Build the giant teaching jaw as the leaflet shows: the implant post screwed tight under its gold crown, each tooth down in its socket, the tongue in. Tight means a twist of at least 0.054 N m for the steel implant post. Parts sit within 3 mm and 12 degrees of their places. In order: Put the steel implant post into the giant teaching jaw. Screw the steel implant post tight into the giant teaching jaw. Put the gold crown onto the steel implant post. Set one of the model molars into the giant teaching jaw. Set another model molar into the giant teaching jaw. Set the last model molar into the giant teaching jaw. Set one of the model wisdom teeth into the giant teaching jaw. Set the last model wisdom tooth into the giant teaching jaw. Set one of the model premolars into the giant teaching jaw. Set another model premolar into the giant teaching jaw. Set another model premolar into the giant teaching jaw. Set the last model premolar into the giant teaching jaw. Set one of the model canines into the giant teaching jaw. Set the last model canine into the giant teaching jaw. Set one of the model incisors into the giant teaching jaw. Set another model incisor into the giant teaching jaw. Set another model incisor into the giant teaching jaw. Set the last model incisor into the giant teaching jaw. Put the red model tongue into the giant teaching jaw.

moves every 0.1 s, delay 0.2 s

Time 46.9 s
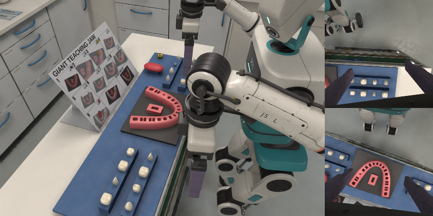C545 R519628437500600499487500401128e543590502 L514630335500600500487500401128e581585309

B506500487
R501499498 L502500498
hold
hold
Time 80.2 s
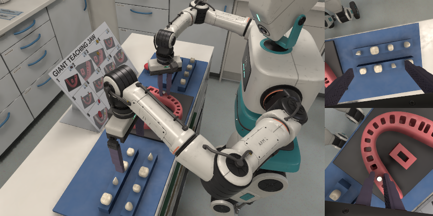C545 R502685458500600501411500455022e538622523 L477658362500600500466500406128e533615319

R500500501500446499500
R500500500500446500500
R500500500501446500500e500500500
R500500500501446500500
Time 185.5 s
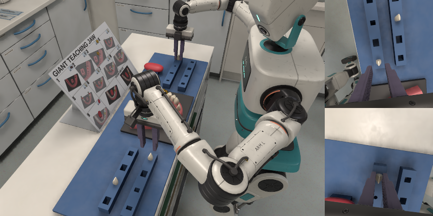C545 R520689532500600500595500470016e587628566 L489671377500600500405500530032e532622318

R499473499e498490499
R500462497e494486497
R500460486500498500500e489485495
R499466473500496500500
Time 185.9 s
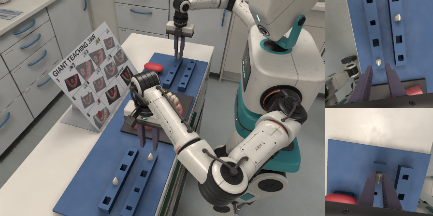C545 R520680532500600500595500470016e586624566 L489671377500600500405500530032e532622318

R498479456500493499500
R497491441500490499500
R497498434500489500500e461489478
R497500432499489500500e461487474
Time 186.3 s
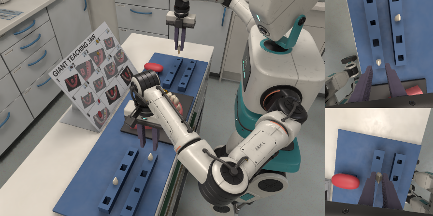C545 R519667517500600500597500478016e574619560 L489671377500600500405500530032e532622318

R497500432499489500500
R497501432499489500500
R497501431499490500500
R497500431499490500500
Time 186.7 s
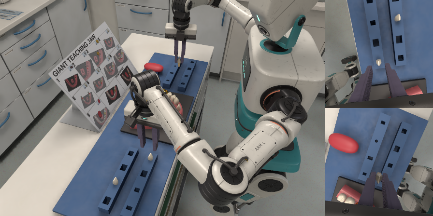C545 R518667487500600501600500495016e556614546 L489671377500600500405500530032e532622318

R497500432499489501500e467491449
R497501434499489501500e473492448
R498501443499491500500e479496452
R498503455499493500500e486499462
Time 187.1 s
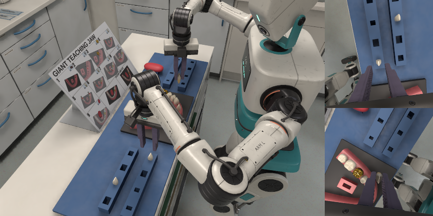C545 R517667457500600501599500511016e540610523 L489671377500600500405500530032e532622318

R498511472499495501500
R498519488
R499518497
R499513500499500500500
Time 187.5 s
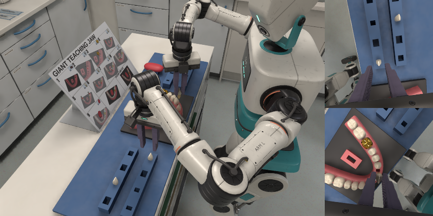C545 R517671440500600501598500520016e536612511 L489671377500600500405500530032e532622318

R499506501
R500502501
hold
hold
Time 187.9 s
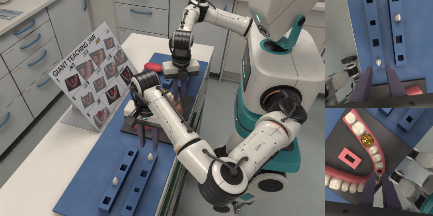C545 R516676440500600500598500521016e535614512 L489671377500600500405500530032e532622318

R500507500
R500513499
R500517500
R500518500
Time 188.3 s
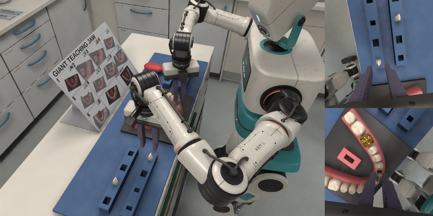C545 R516679440500600500598500520016e535615512 L489671377500600500405500530032e532622318

R500516500
R500512499
R500507499
hold
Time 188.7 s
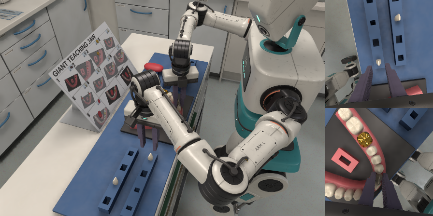C545 R517685440500600501598500520016e534619512 L489671377500600500405500530032e532622318

hold
R500502499500500500515 L500503500
R500501499500500500511 L500508500
L499518500
L499527500
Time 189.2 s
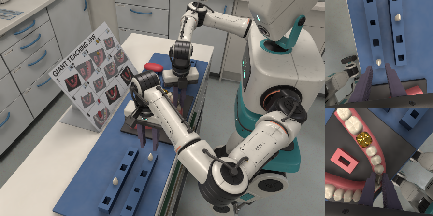C545 R517685440500600501598500520016e534619512 L489673377500600500405500530032e532622318

L500531499
R500500499 L500529500e504507495
R500496499 L500521500
R500489500499500500540 L500511500
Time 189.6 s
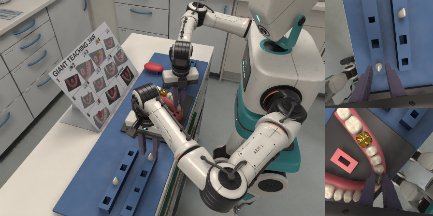C545 R517685440500600501598500520027e534619512 L489686377500600500405500530032e533626317

R499476502499499500540e503486502 L500504500
R498468506500497500540
R493473517500493500537
R488484531500488500500
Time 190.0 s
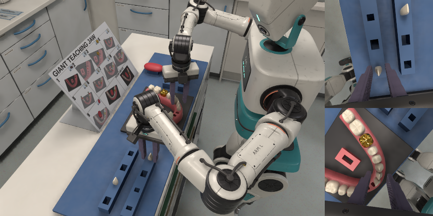C545 R516676441500600500597500522061e535614513 L489688377500600500405500530032e533627316

R482493546500482500500
R479498556501477500500
R477500560501475499500e518507537
R476500561500475500500e518506532
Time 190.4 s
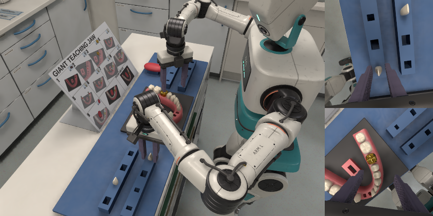C545 R509672459500600500588500547076e541616527 L489688377500600500405500530032e533627316

R476500561500475500500e519507530
R477500561501475500500e517505524
R477500561501475501500
R477500559501475501500
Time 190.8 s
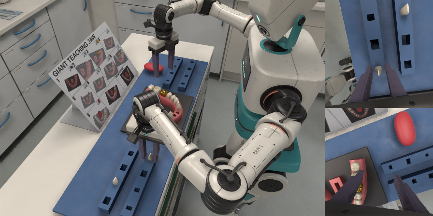C545 R498672486501600499565500576076e549618540 L489688377500600500405500530032e533627316

R479500553501478500500
R483500544501481500500
R489500528501487501500
R494500514500494501500
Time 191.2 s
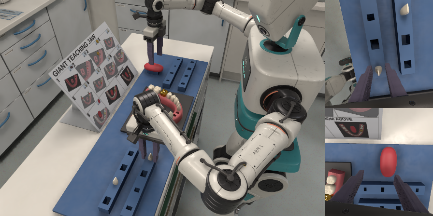C545 R489672510501600500536500593076e553621546 L489688377500600500405500530032e533627316

hold
hold
R499500499501500500500
hold
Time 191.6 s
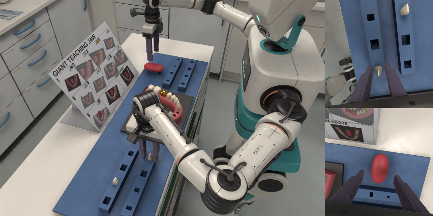C545 R488672514500600499531501595076e554621546 L489688377500600500405500530032e533627316

R500500500
L500500500500500500468
hold
hold
hold
